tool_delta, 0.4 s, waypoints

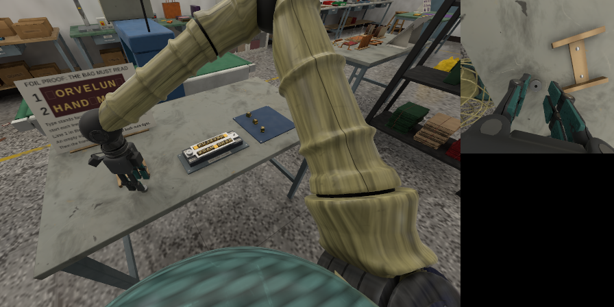R -316 488 345, 0 100 1, 2 -1 100, 36. Base. Camera 542, 0 72 70, 100 0 0

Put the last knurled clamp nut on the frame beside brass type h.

R496497529500500498500 B500500500
